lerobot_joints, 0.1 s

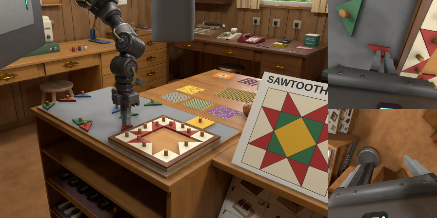R joints -17 138 22 112 -67 40 138, 425 -435 1302, 0 0 -100, 0 -100 0, 110. L joints 60 68 -107 115 -52 -28 -9, 305 425 837, 0 0 -100, 66 -75 0, 10. Torso joints 864. Base. Camera 416 -657 1318, 3 93 -37, 100 -3 0
{"right_j1.pos": -17.3, "right_j2.pos": 138.1, "right_j3.pos": 22.5, "right_j4.pos": 111.9, "right_j5.pos": -67.2, "right_j6.pos": 40.4, "right_j7.pos": 137.7, "right_grip.pos": 100, "left_j1.pos": 60.1, "left_j2.pos": 67.6, "left_j3.pos": -107.4, "left_j4.pos": 115.0, "left_j5.pos": -51.5, "left_j6.pos": -27.9, "left_j7.pos": -9.4, "left_grip.pos": 9, "t1.pos": 864.3, "forward.pos": 0.0, "left.pos": 0.0, "turn_left.pos": 0.0}

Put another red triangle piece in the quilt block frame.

{"right_j1.pos": -17.4, "right_j2.pos": 138.2, "right_j3.pos": 22.5, "right_j4.pos": 111.9, "right_j5.pos": -67.2, "right_j6.pos": 40.4, "right_j7.pos": 137.7, "right_grip.pos": 100, "left_j1.pos": 60.8, "left_j2.pos": 68.2, "left_j3.pos": -107.1, "left_j4.pos": 116.1, "left_j5.pos": -52.6, "left_j6.pos": -27.8, "left_j7.pos": -8.7, "left_grip.pos": 0, "t1.pos": 864.3, "forward.pos": 0.0, "left.pos": 0.1, "turn_left.pos": 0.0}
